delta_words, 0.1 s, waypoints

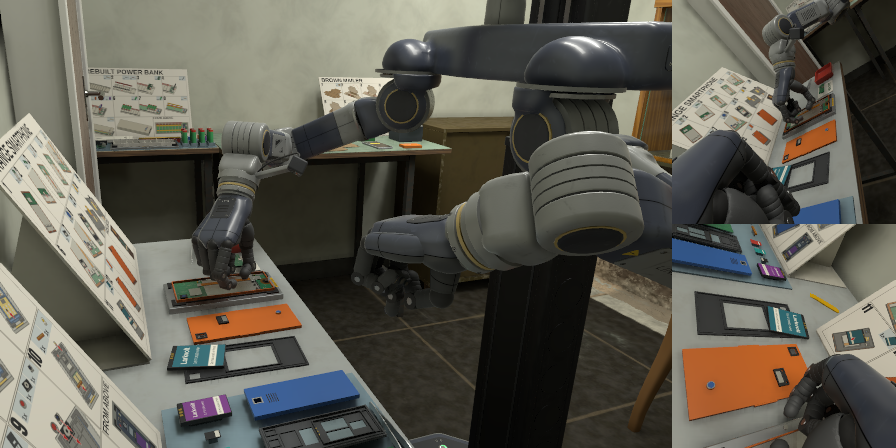R -140 350 779, 13 99 -3, -34 2 -94, 10, tips 18 29 106, 17 65 108, 7 43 74, -10 40 66, -21 39 59. L 65 244 503, -23 94 25, 63 34 -70, 0, tips 21 -44 80, 18 -47 124, 6 -44 75, -10 -40 66, -22 -39 60. Base. Camera 380, 1 30 95, 100 -3 0

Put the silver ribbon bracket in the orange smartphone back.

R right 7 away 40 ccw 30 open 1t500500500i500500500m500501499r500500500l500500500 L right 0 tipaway 0t500500500i500499501m500500500r500501500l500501500 B500500500
